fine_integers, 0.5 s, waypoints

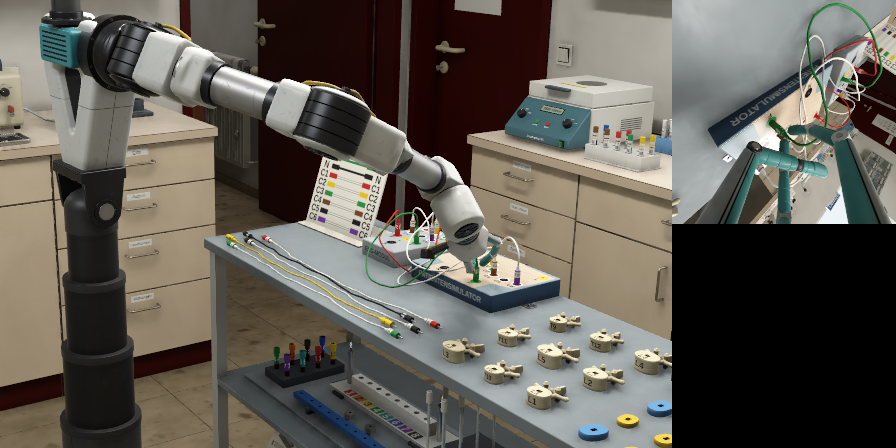R 652 -413 76, 66 46 -59, 47 36 81, 40, tips 0 53 154, 12 6 200, -11 7 199. Base. Camera -838 -1829 763, 60 75 -28, 79 -62 2
65220,-41278,7646,11214,22037,11015,4024,0,5313,15411,1153,648,19953,-1136,673,19937,0,0,0

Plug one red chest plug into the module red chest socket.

63355,-41591,14842,12519,21862,10192,4002,0,5315,15410,1150,627,19944,-1131,657,19942,5,-1,0
